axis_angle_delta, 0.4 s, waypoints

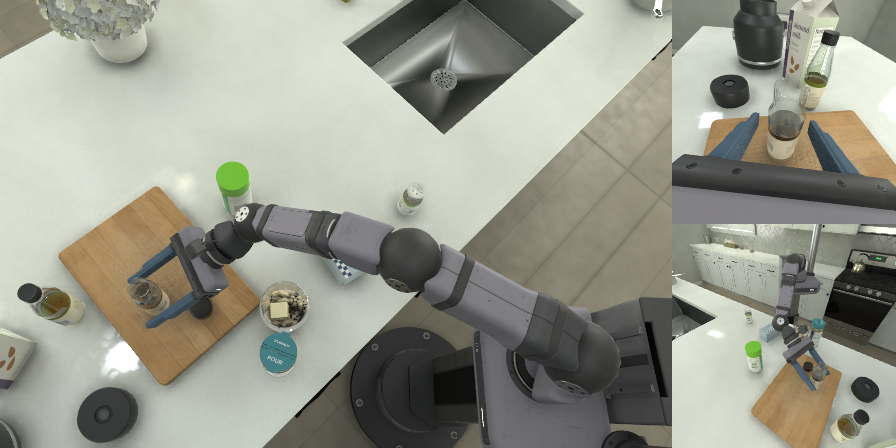R 770 -105 85, 75 44 -50, 50 -87 -2, 84. Camera 499 86 1024, -9 -37 -93, -99 -2 11

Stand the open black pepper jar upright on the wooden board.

position: -4.1 -2.4 3.4; rotation: -0.56 0.00 0.83 0.1
